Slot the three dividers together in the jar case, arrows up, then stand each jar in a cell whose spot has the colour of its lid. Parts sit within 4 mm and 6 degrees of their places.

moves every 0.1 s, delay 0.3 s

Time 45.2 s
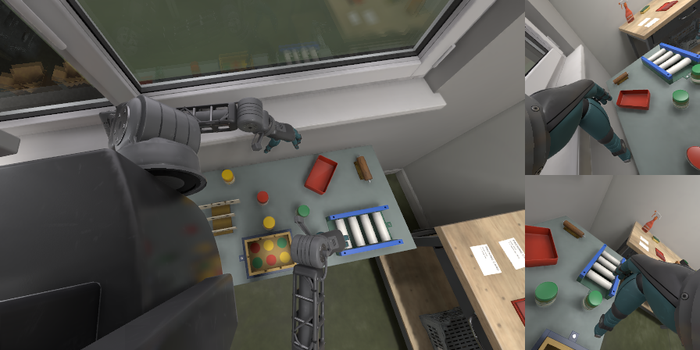C570 R554676254500600500598500519096t515488623i521606624m504606625r487607622e520638158 L517657333500600500402500481096t515512623i521394624m504394625r487393622e404614327 E579569

hold
L500501500
R500501500e499495500 Le500496499
Re498490499 Le500491497
Re496486499 Le500487496
Re496485499 Le500486496
Re496484499 Le500485496
R500500500e497485500 L500500500e500486496
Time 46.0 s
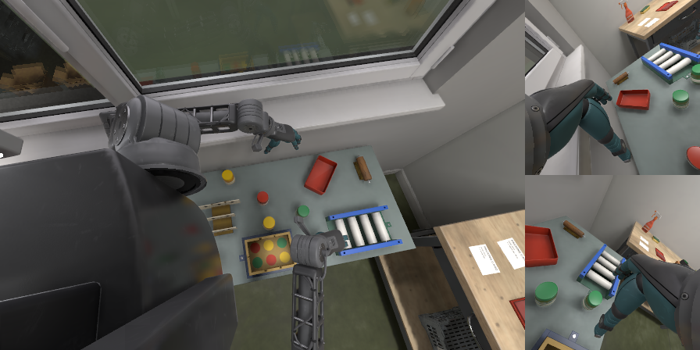C570 R554678254500600500598500519096t515488623i521606624m504606625r487607622e520636158 L518659333500600500402500481096t515512623i521394624m504394625r487393622e404612326 E579569

Re497487500 Le501488497
L500499500
Re499496500 Le500496499
L500500500
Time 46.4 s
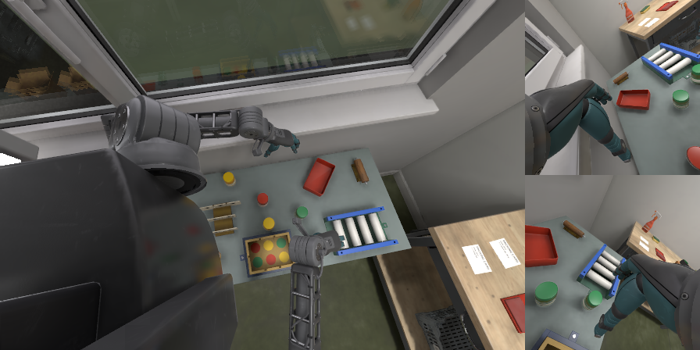C569 R554683256500600500598500519096t515488623i521606624m504606625r487607622e518635160 L517664336500600500402500481096t515512623i521394624m504394625r487393622e403612327 E579569

R500499500
hold
hold
R496501491500499500500 L497506493
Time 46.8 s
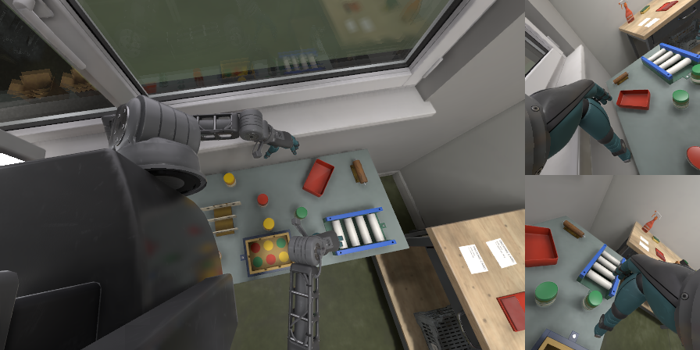C570 R553688257500600500598500519096t515488623i521606624m504606625r487607622e517639161 L516669336500600500402500480096t515512623i521394624m504394625r487393622e402615327 E579569

R491502480500497500500 L493514485
R485505465500495500500 L487524474
R480506457500493500500 L483530468
R476507450500491500500e491483443 L481536463
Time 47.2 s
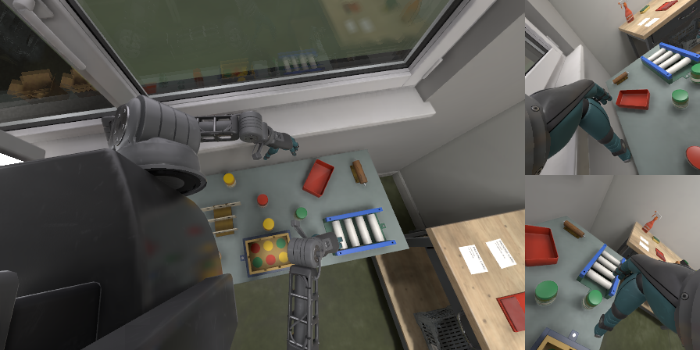C569 R550688252501600500598499522096t515488623i521606624m504606625r487607622e516638156 L514673332500600500402500480096t515512623i521394624m504394625r487393622e401616324 E579569

R475507447500489500500 L480539460
R476507445500488500500 L480540458
R475508445500487501500 L479539459
R475508445500487501500 L480536462e494498468
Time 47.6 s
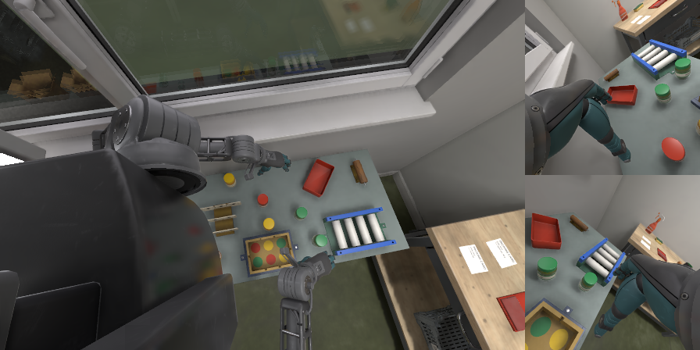C569 R541691231501600500593499535096t515488623i521606624m504606625r487607622e512632134 L506688317500600500402500481096t515512623i521394624m504394625r487393622e396617309 E579569

R475508445500487500500 L483533466e496497484
R475507446500488500500 L487525474e498498496
R475507446500489501500 L490517482e499499500
R477507450500490501500 L495509491e500500501
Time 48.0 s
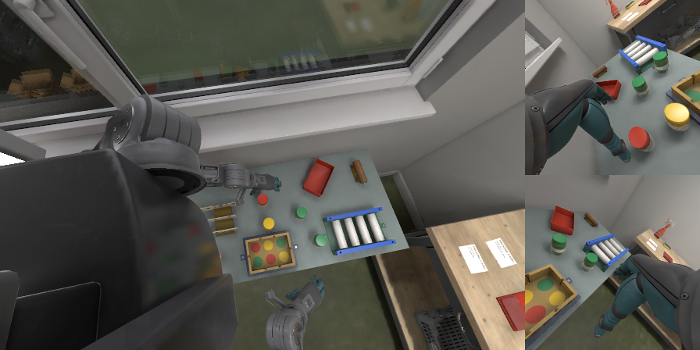C570 R532694211501600500586499551096t515488623i521606624m504606625r487607622e506616111 L499701303500600500402500481096t515512623i521394624m504394625r487393622e393616296 E579569

R479507455500492501500 Le500500501
R484505465500494500500
R489504475500496500500
R494502488 L500500500
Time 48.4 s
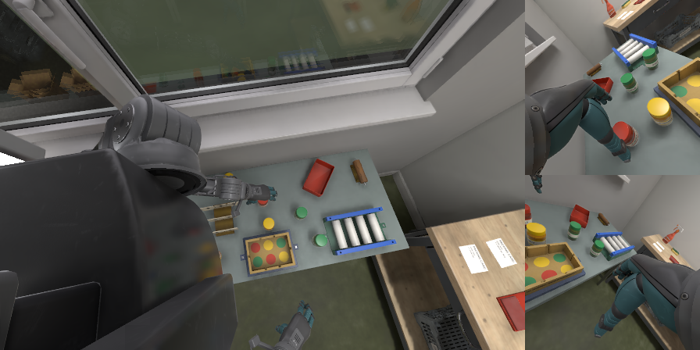C570 R522697190500600500578500563096t515488623i521606624m504606625r487607622e501598098 L497705297500600500402500481096t515512623i521394624m504394625r487393622e392616296 E579569

hold
hold
hold
hold
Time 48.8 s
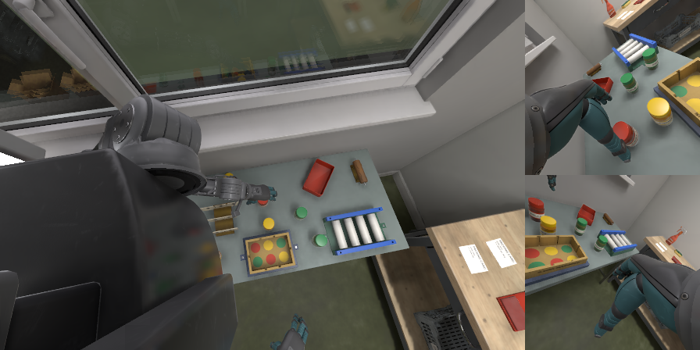C570 R519698183500600500576500566096t515488623i521606624m504606625r487607622e500593095 L497705298500600500402500481096t515512623i521394624m504394625r487393622e392616296 E579569

R500500500
Rr500499500
Ri501500500m501500500r500480501
Ri502500500m502500500r501448487
Rr502437457
Ri502500500r502457447
Rr502485460
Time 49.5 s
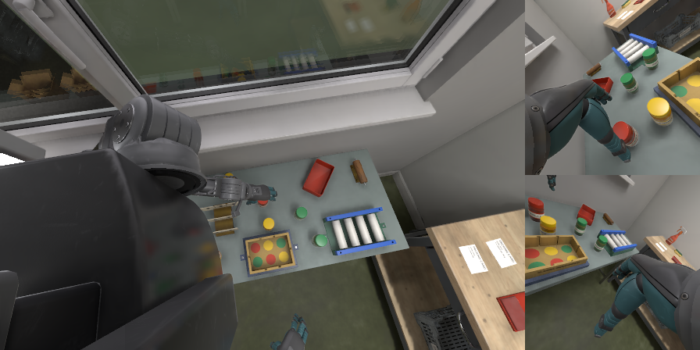C570 R519698183500600500576500565096t515488623i522605624m505606625r488569617e500593095 L497705297500600500402500481096t515512623i521394624m504394625r487393622e392616296 E579569

Rr501498486
Rr500500494
hold
B500500505
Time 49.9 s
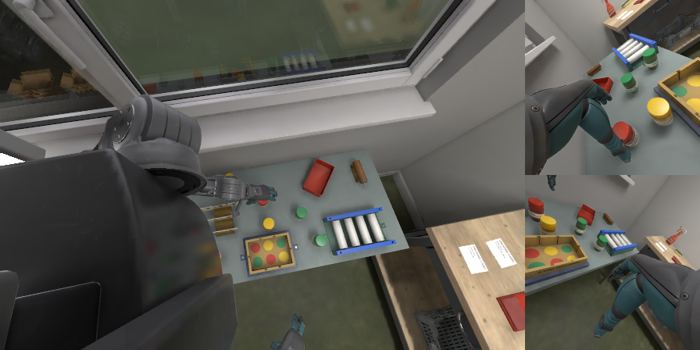C570 R519698183500600500576500565096t515488623i524605624m506606625r490540569e500593095 L497705297500600500402500481096t515512623i521394624m504394625r487393622e392616296 E579569

B499500513
B498500524
B496500534
B496500543
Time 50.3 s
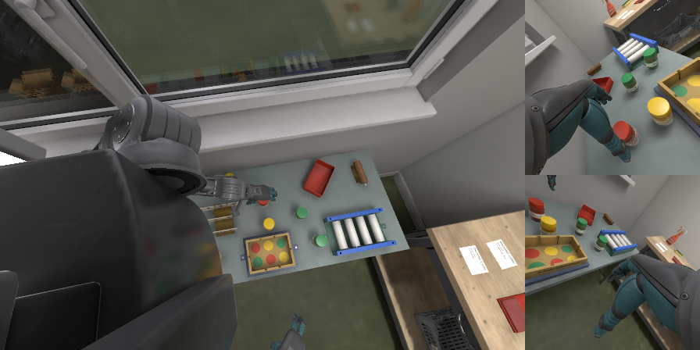C570 R519698184500600500575500566096t515488623i524605624m506606625r490540566e501593096 L496705298500600500402500479096t515512623i521394624m504394625r487393622e392616295 E579569

B495500551
B494501559
B493501566
B493501572
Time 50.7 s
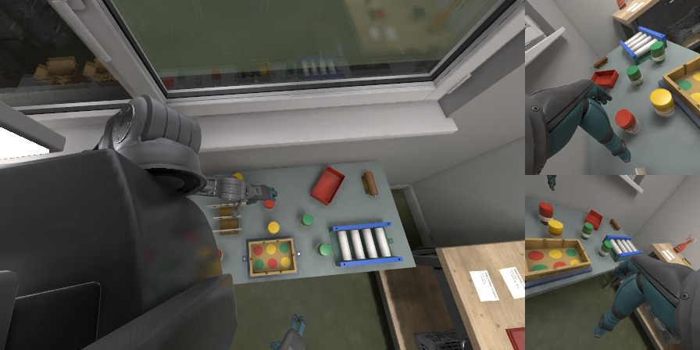C570 R520695183500600500572500570096t515488623i524605624m506606625r490540566e503590093 L491703296500600500403500475096t515512623i521394624m504394625r487393622e388613289 E579569

B493502577
B492503580
B492503582
B492503584
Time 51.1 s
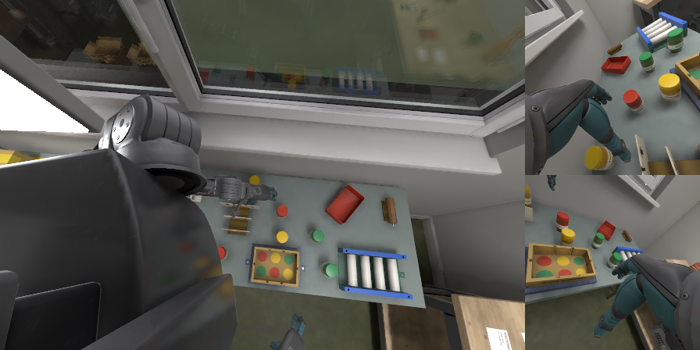C569 R523692190500600500570500572096t515488623i524605624m506606625r490540566e508587099 L491699302500600500404500472096t515512623i521394624m504394625r487393622e390610294 E579569

B492504584
B492505583
B493505581
B494505577
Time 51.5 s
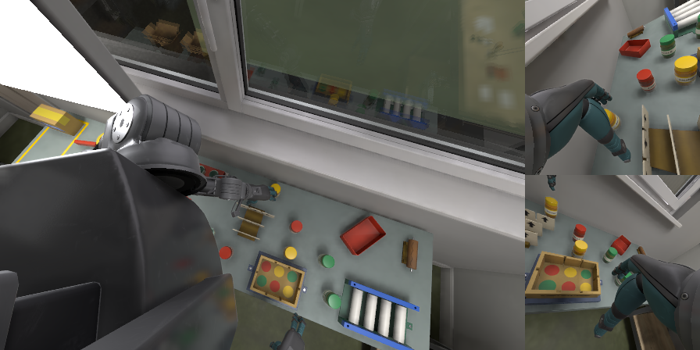C569 R521698188500600500572500569096t515488623i524605624m506606625r490540566e506593100 L492706301500600500403500475096t515512623i521394624m504394625r487393622e388616294 E579569

B495505572
B495504566
B496504560
B497504552
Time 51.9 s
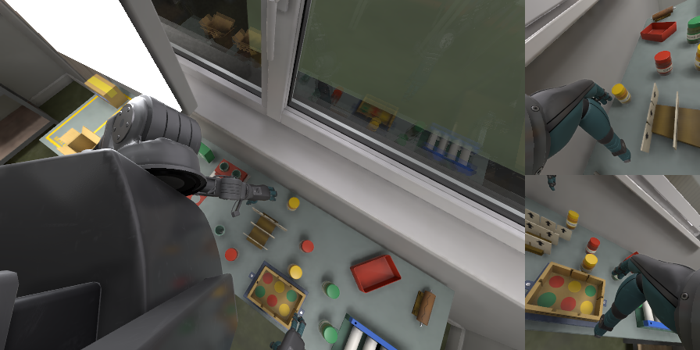C570 R523695184500600500570500571096t515488623i524605624m506606625r490540566e508590094 L492702297500600500404500473096t515512623i521394624m504394625r487393622e390613289 E579569

B498503543
B498503534
B499502525
B499501515
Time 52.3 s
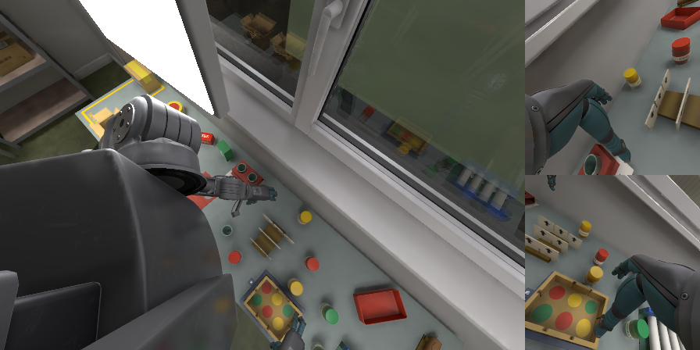C569 R524700186500600500573500568096t515488623i524605624m506606625r490540566e506594097 L498707300500600500403500477096t515512623i521394624m504394625r487393622e395617295 E579569

hold
hold
hold
hold
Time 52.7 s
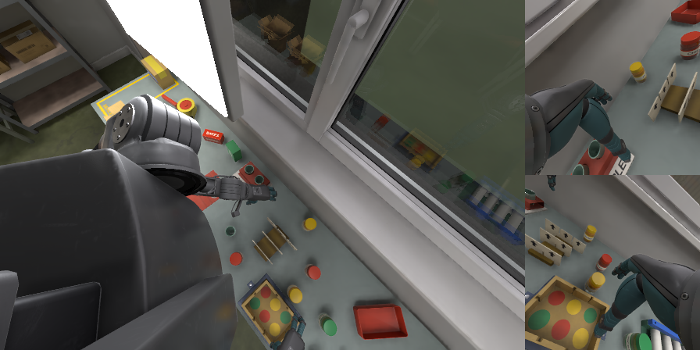C570 R522699179500600500576500565096t515488623i524605624m506606625r490540566e502594091 L501707293500600500402500481096t515512623i521394624m504394625r487393622e397617293 E579569

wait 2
E497500
E481500
E455500
E422499
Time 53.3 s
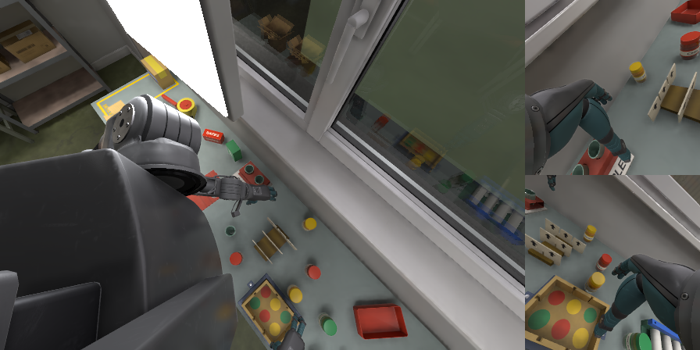C570 R522699179500600500576500565096t515488623i524605624m506606625r490540566e502594091 L501707293500600500402500482096t515512623i521394624m504394625r487393622e397617293 E579569

E391499
E365499
E348499
E341499
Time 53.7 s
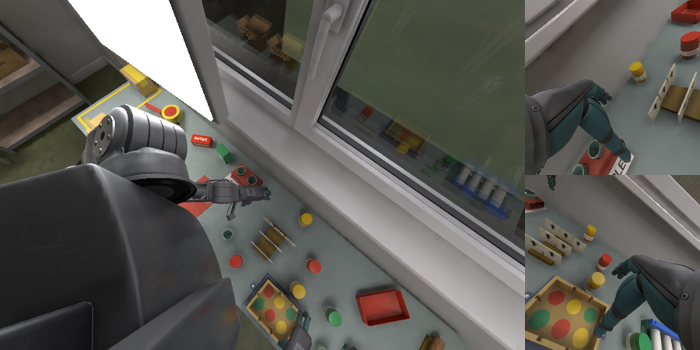C569 R528698188500600500569500572096t515488623i524605624m506606625r490540566e518593099 L495706300500600500404500471096t515512623i521394624m504394625r487393622e392616288 E567569

E344499
E358499
E381499
E412499
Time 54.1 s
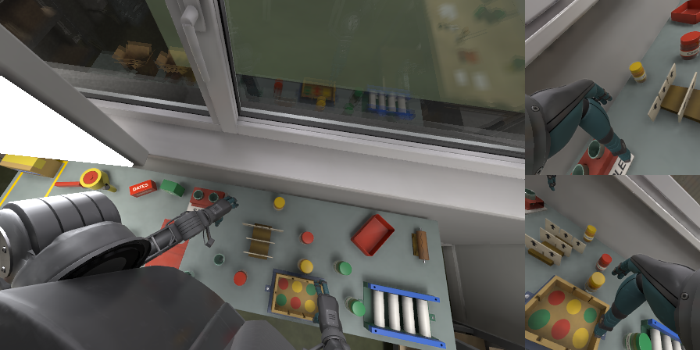C568 R545699209500600500521500598096t515488623i524605624m506606625r490540566e582594128 L458707288500600500433500426096t515512623i521394624m504394625r487393622e376617224 E531569

E447500
hold
hold
hold
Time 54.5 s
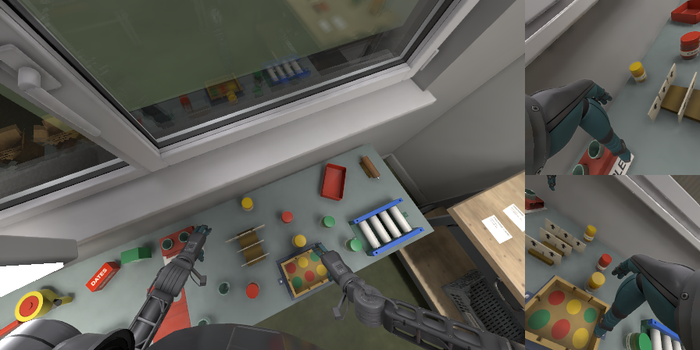C568 R556697239500600500463500593096t515488623i524605624m506606625r490540566e632592192 L440705255500600500486500401096t515512623i521394624m504394625r487393622e408615156 E503569

hold
hold
hold
R490500502t500505501i500493501m500494500
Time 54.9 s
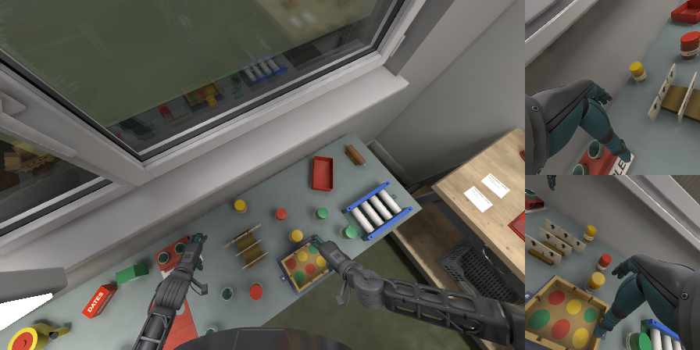C568 R555697246500600500451500587096t515488623i524605624m506606625r490540566e637592210 L438705247500600500499500400096t515512623i521394624m504394625r487393622e419615145 E500569

R478500505t500512501i500485501m500488500
R463500509t500512501i500486501m500488500
R455500512t500513500i500489500m500488500
R449500513t500512500i500489500m500488500
R447500513500499500500t500513500i500489500m500488500
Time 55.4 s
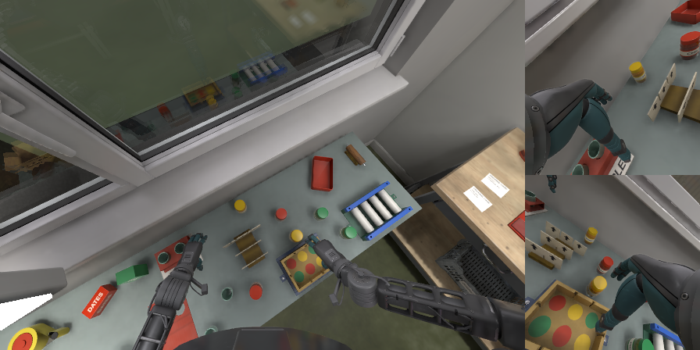C568 R547697248500600500451500587081t515498624i524592626m506596625r490540566e634599212 L438705247500600500499500400096t515512623i521394624m504394625r487393622e419615145 E500569

R447500513t500513500i500489500m500488500e467541518
R447499514t500511500i500488500m501488500e463539520
R447499514t500510500i500488500m501488500e460536518
R447500513t500509500i500494500m500488500e457534516
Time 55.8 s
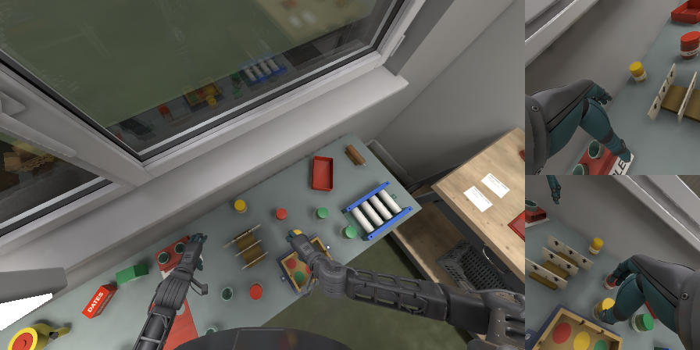C568 R522697255500600500450500587049t515515624i524578626m506580625r490540566e622617217 L438705247500600500500500400096t515512623i521394624m504394625r487393622e419615145 E500569

R447500513500499500500t500509500i500494500m500495500e455530516
R447500513t500503500m500495500e453526516
R448504513t500503500e452522514
R450510512t500502499i500497499m500497499e451519512
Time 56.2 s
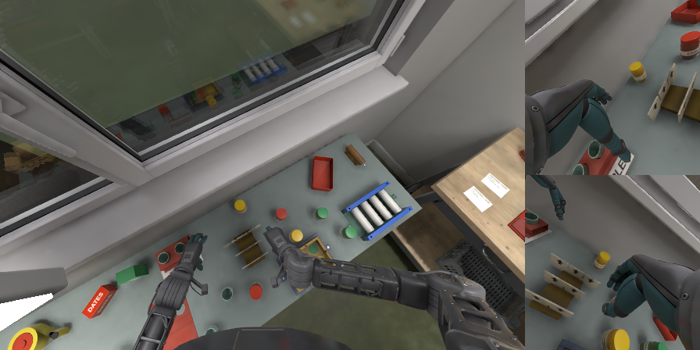C568 R503697260500600499450500587029t515524624i524568626m506568625r490540566e605632225 L438705247500600500500500400096t515512623i521394624m504394625r487393622e419615145 E500569

R454521511t500508499i499496499m500496499r500501498e454516509
R461532509t500501500i500500499m499500500r501500500e458512505
R474541506501499500500i500502500m500501500r500500501e467509500
R485544504e475506497
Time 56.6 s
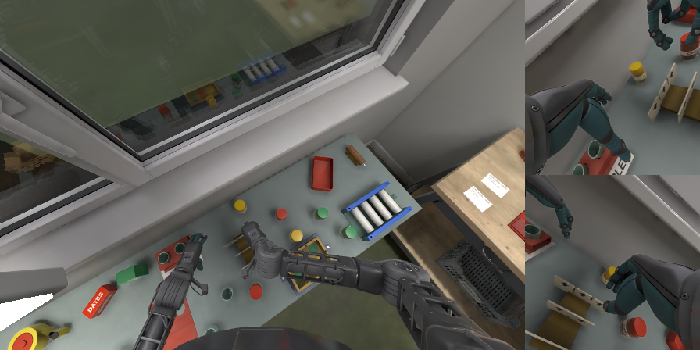C568 R480704265500600499450501586018t515530624i523563625m506564625r490540565e584640230 L438705248500600500500500400096t515512623i521394624m504394625r487393622e419615145 E500569

R494538501m500501500e484504496
R498527500e490502497
R500514500
R501505500
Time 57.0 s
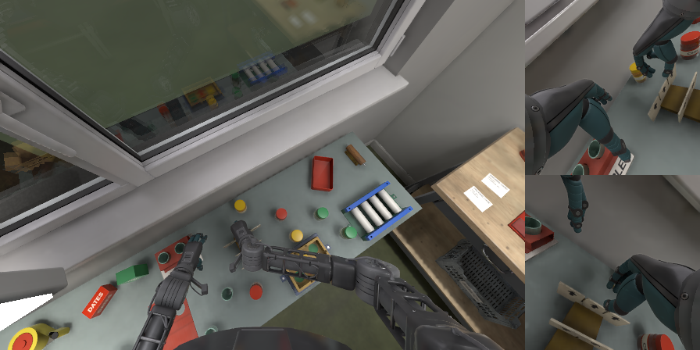C568 R474719267501600500449500586022t515528624i524566625m506565625r490540566e572643230 L438705247500600500499500400096t515512623i521394624m504394625r487393622e419615145 E500569

hold
hold
R502506499t500505500i500496500m500496500
R503512498
R503517497500501500500i500496500m500496500
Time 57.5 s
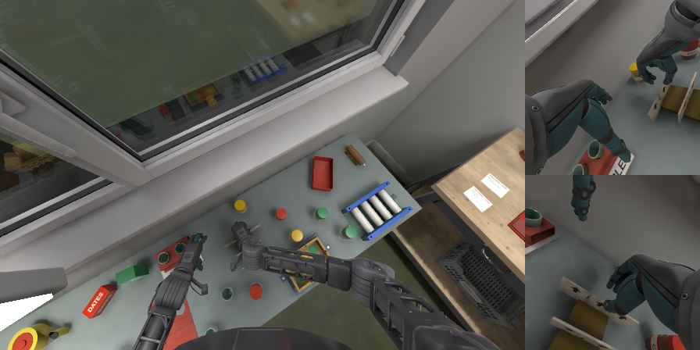C568 R474722267500600500449500586022t515528624i524566625m506565625r490540566e571643229 L438705247500600500499500400096t515512623i521394624m504394625r487393622e419615145 E500569

R501519498t500504500i500496500m500496500
R500519499t500504500i500496500m500496500
R500517500t500504500i500496500m500496500
R500510500t500504500i500496500m500495500
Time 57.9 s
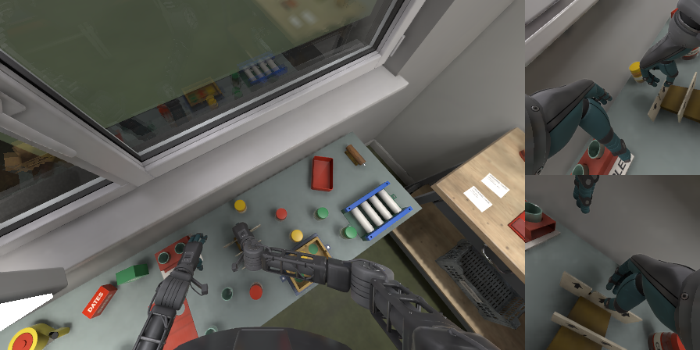C568 R475728266500600500450500586014t515533624i524561625m506561625r490540566e569644228 L438705247500600500499500400096t515512623i521394624m504394625r487393622e419615145 E500569

Rt500504500i500496500m500496500
Rt500504500i500496500m500495500
R500500500t500504500i500495500m500495500
Rt500501500i500498500m500499500
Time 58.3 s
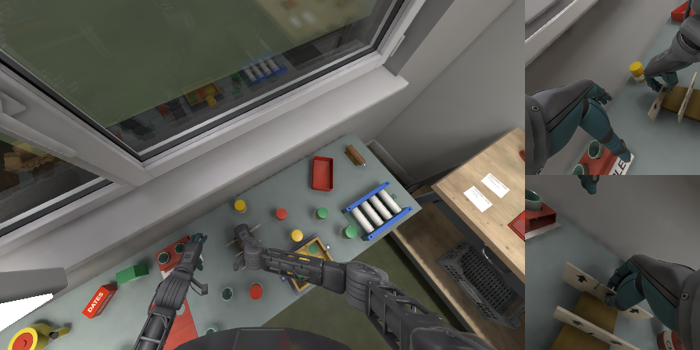C568 R475733266500600500450500586004t515537624i524557625m506556625r490540566e567644227 L438705247500600500499500400096t515512623i521394624m504394625r487393622e419615145 E500569

Rt500506498i499499499m500499499r500500499
Rt501511495i499498498m500497497r500500497
Rt501514495i499496498m500495497
Rt501511496i499495498r500500497
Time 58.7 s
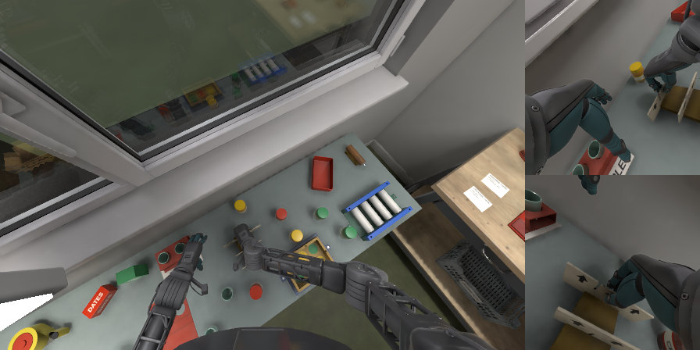C568 R475733266500600500450500586001t515538625i524554626m506554626r490540566e567644227 L438705247500600500499500400096t515512623i521394624m504394625r487393622e419615145 E500569

Ri499494498m499494497r500500497
hold
Rr500500497
hold
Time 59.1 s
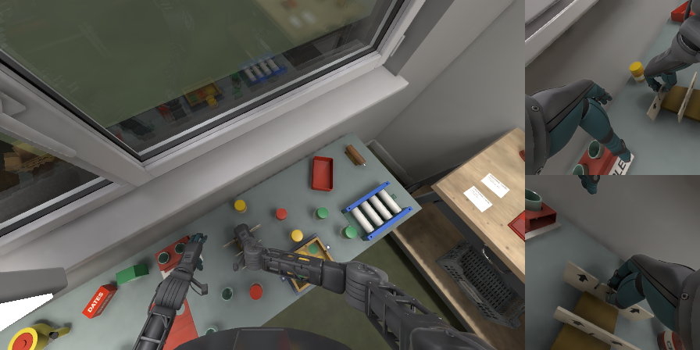C568 R475733266500600500450500586000t515540624i524554625m507554625r490540563e567644227 L438705247500600500499500400096t515512623i521394624m504394625r487393622e419615145 E500569

Rt501511496r500501497
hold
R500498500
R500491500r500501498
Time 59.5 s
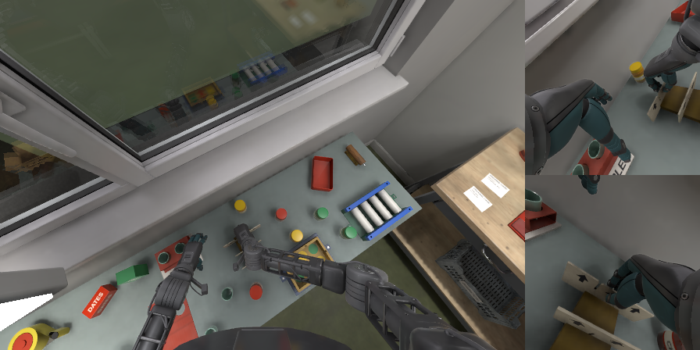C568 R475733266500600500450500586000t515540624i524554625m506554625r490540559e567644227 L438705247500600500499500400096t515512623i521394624m504394625r487393622e419615145 E500569

R501481500e510498505
R501471501e514497507
R502463500r500501499e517496506
R507457497
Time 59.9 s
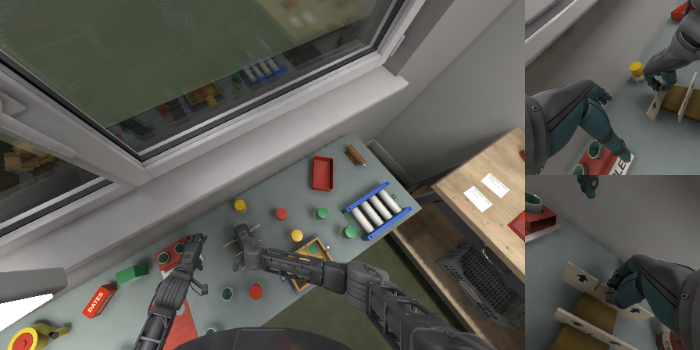C568 R475729266500600500450500586000t515540624i524554625m506554625r490542557e569644228 L438705247500600500499500400096t515512623i521394624m504394625r487393622e419615145 E500569

R516456494
R530465489500500500500
R541476484e545488492
R548488481500500501500e549484489
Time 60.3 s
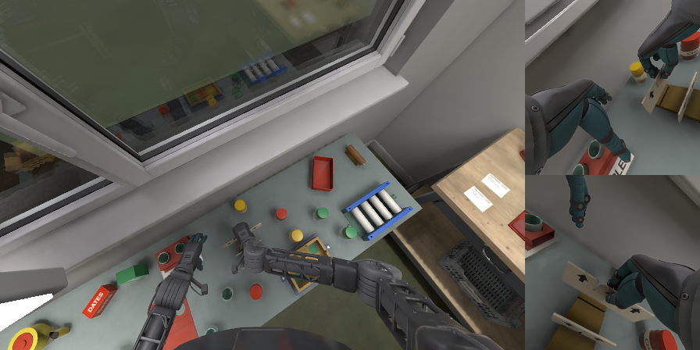C568 R478712265500600500450500586000t515540624i524554625m506554625r490543556e578642229 L438705247500600500499500400096t515512623i521394624m504394625r487393622e419615145 E500569

R549495481e548481485
R550500480e546479483
R550501480501500500500e544476483
R551501480
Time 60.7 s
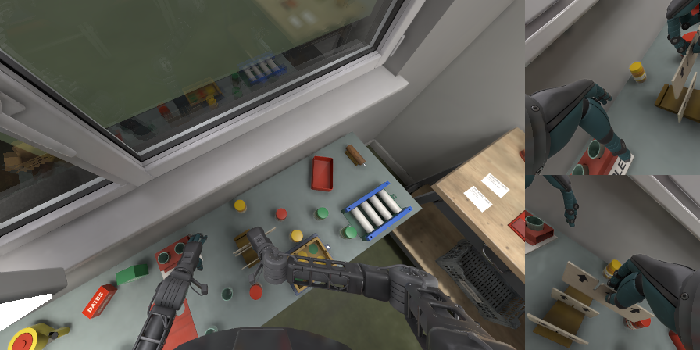C568 R496705258499600501449499586000t515540624i524554625m506554625r490543556e598636224 L438705247500600500499500400096t515512623i521394624m504394625r487393622e419615145 E500569

R551500481501500500500
R550500481
R550501481
R550501480501500501500e531463487
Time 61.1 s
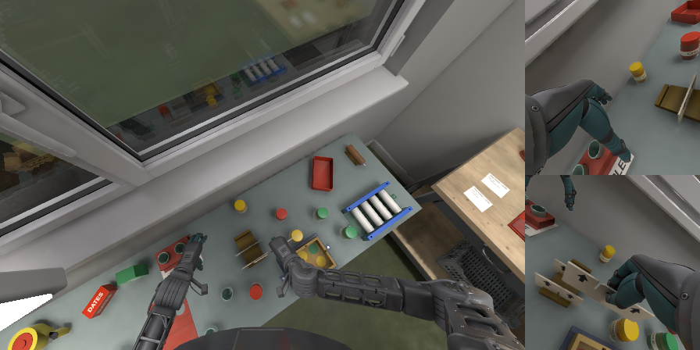C568 R517705249499600502449498586000t515540624i524554625m506554625r490543556e616625216 L438705247500600500499500400096t515512623i521394624m504394625r487393622e419615145 E500569

R550502481
R546509482
R540516484
R526520490
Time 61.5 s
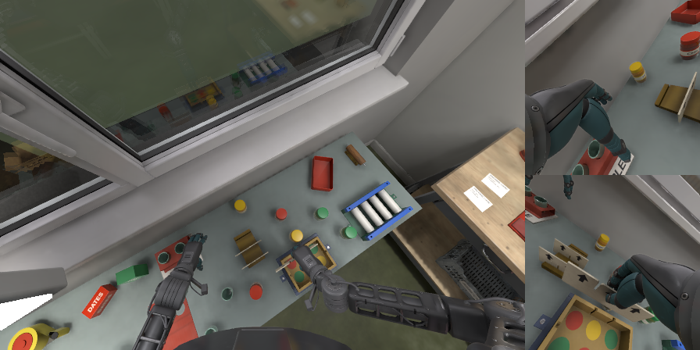C568 R541706240498600503449496586000t515540624i524554625m506554625r490543556e629609210 L438705247500600500499500400096t515512623i521394624m504394625r487393622e419615145 E500569

R513520495
R503513499
R500505500
hold
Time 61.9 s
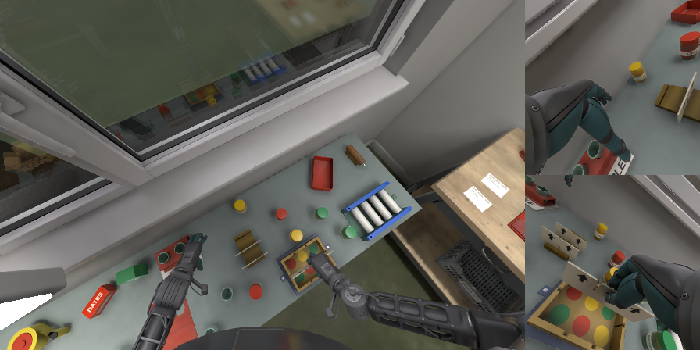C568 R550713236497600503449496586000t515540624i524554625m506554625r490543556e632605207 L438705247500600500499500400096t515512623i521394624m504394625r487393622e419615145 E500569

hold
R500505500
R500510499501499500500
R500512499
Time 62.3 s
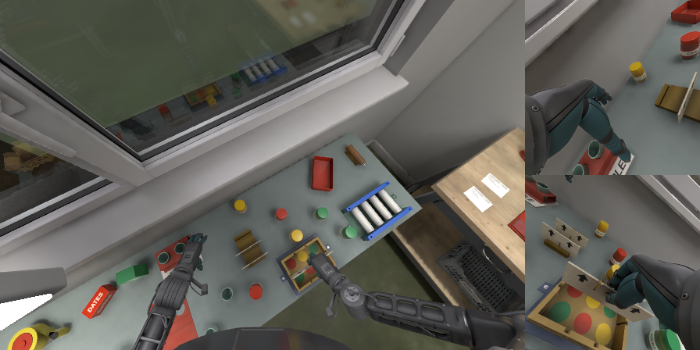C568 R550714236498600503449496586000t515540624i524554625m506554625r490543556e631606207 L438705247500600500499500400096t515512623i521394624m504394625r487393622e419615145 E500569

R500511500
R500507500
hold
hold
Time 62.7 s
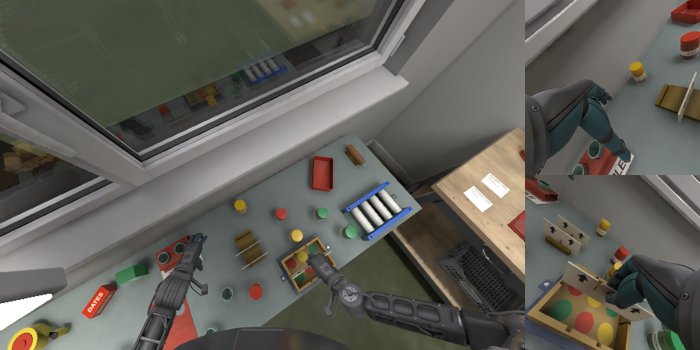C568 R550719236497600504449495586000t515540624i524554625m506554625r490543556e630608206 L438705247500600500499500400096t515512623i521394624m504394625r487393622e419615145 E500569

hold
R500504501500501500500
R501508501
R500510500
R500509500
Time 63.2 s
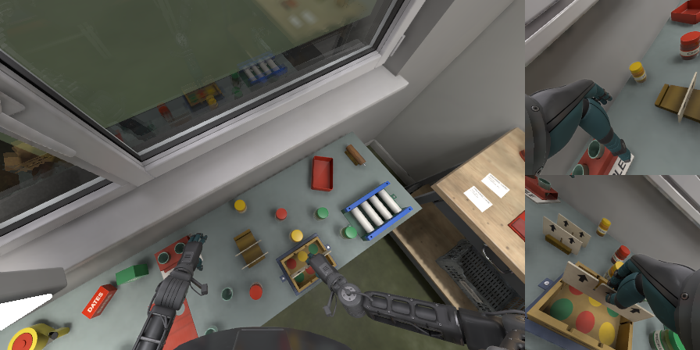C568 R550719236498600504449495586000t515540624i524554625m506554625r490543556e629609206 L438705247500600500499500400096t515512623i521394624m504394625r487393622e419615145 E500569

R500505500
R500502500i498494497
hold
hold
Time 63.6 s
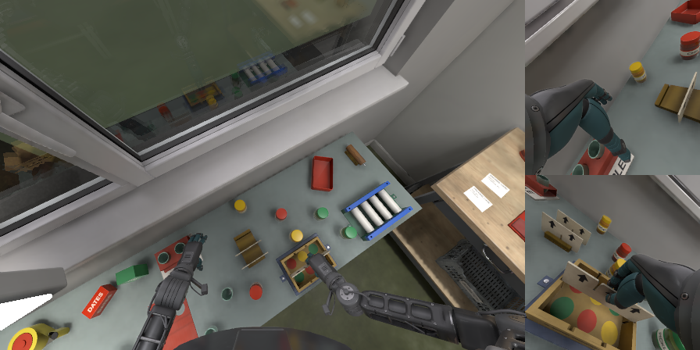C568 R551723236498600504449495586000t515540624i524554625m506554625r490543556e628611206 L438705247500600500499500400096t515512623i521394624m504394625r487393622e419615145 E500569

R499505500500500499500
R499510499
R499513499
R500513500e494508503
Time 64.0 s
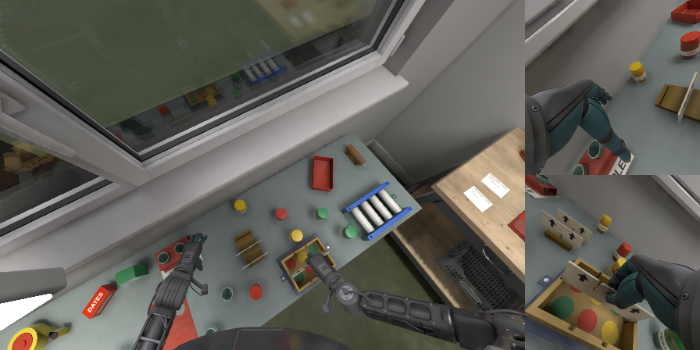C568 R551724236498600504449495586000t515540624i524554625m506554625r490543556e627612206 L438705247500600500499500400096t515512623i521394624m504394625r487393622e419615145 E500569

R500513500
R500513501
R500511499
R500507500
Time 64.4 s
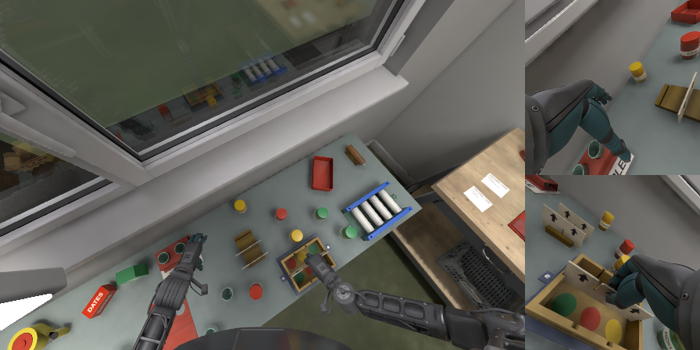C568 R550729236498600504449496586000t515540624i524554624m506554625r490543556e625615206 L438705247500600500499500400096t515512623i521394624m504394625r487393622e419615145 E500569

hold
R500501500
hold
hold
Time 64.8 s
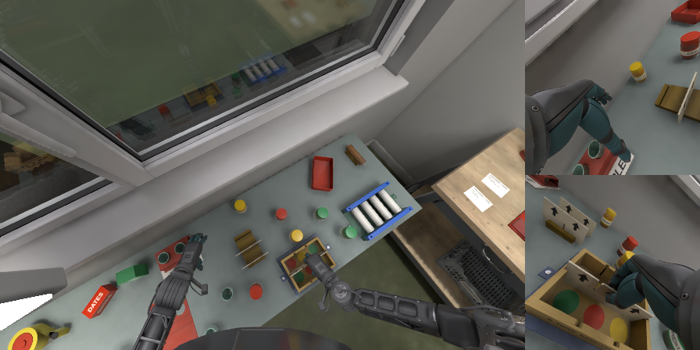C568 R550733236498600504449496586000t515540624i524554625m506554625r490543556e623617206 L438705247500600500500500400096t515512623i521394624m504394625r487393622e419615145 E500569

Rt501508498i499495499m500495498
R500499500t500503499i500498499m500498499
Rt500499500i500501500m500501500
R501498500t500497500i500504500m500503500
R500489500t500495500i500505500m500505500
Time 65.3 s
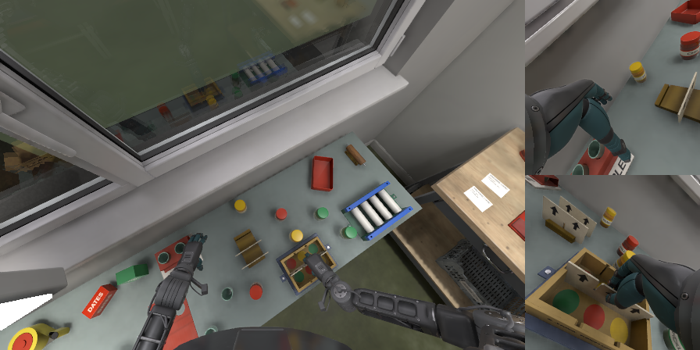C568 R550733236498600504449496586000t515540624i524554625m506554625r490543556e623617206 L438705247500600500499500400096t515512623i521394624m504394625r487393622e419615145 E500569

R498479500t500489500i500510500m500510500r500498504
R486474501t500491500i500508500r500497506
R470476502r500498508
R454485503500500499500i500502501e486518507
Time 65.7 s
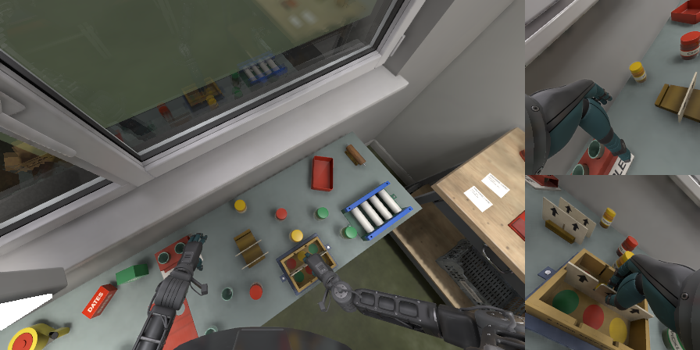C568 R550730236498600504449496586007t515536624i524558625m506558625r490543556e625615206 L438705247500600500499500400096t515512623i521394624m504394625r487393622e419615145 E500569

R446494503499500499500r500500504
R442499503
R443500503498500500500
R443500503e462531508
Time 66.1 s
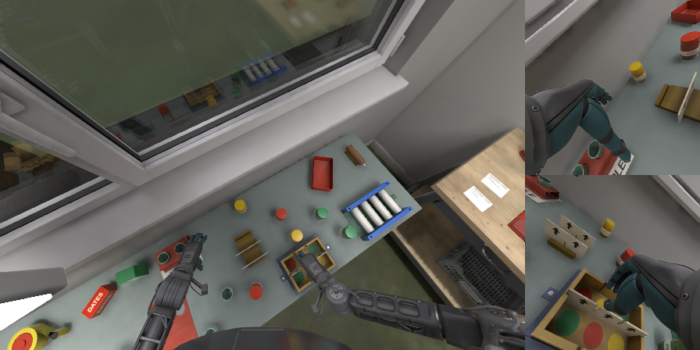C568 R533722237499600503449497586022t515528624i524566626m506565625r490540564e620621208 L438705247500600500499500400096t515512623i521394624m504394625r487393622e419615145 E500569

R443500504499500499500e459529509
R444500503e457526507
R448499503499500500500
R459499503499500500500
